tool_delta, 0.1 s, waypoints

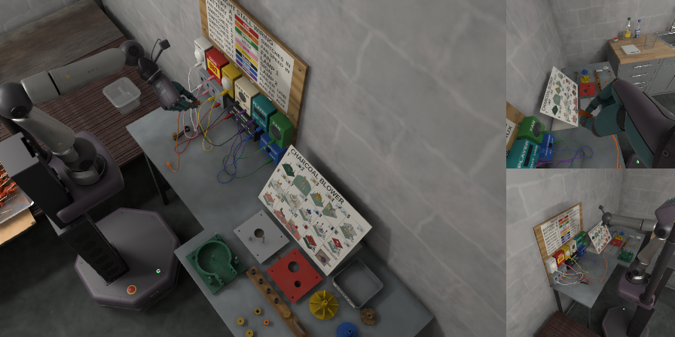R -174 1107 876, 65 74 17, 26 0 -97, 1, tips 19 35 125, 16 57 125, 7 45 63, -10 43 56, -22 42 51. Base. Camera 1634, 1 87 50, 100 -1 0

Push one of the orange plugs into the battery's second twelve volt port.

R500500500500500500499t499513496i502487495m500500500r500500500l501499501 B501500500
